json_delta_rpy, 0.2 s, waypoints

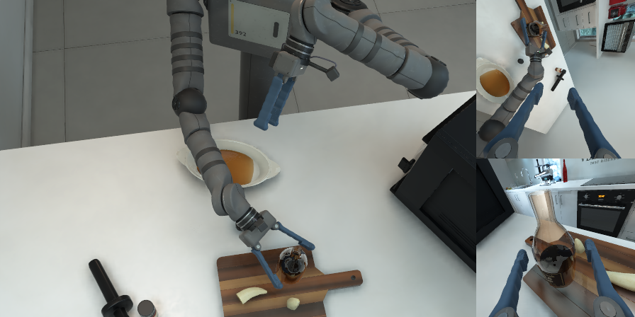R 711 283 86, 37 85 -37, 91 -40 0, 124. L 510 131 442, 69 -16 -71, 68 -22 70, 55. Camera 1163 239 1506, -45 -12 -89, -29 96 2

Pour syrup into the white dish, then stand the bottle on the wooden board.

{"right": {"position": {"x": -4.1, "y": -9.2, "z": 2.6}, "rotation": {"roll": -0.1, "pitch": 0.1, "yaw": 0.0}}, "left": {"rotation": {"roll": -0.1, "pitch": 0.0, "yaw": 0.0}}}
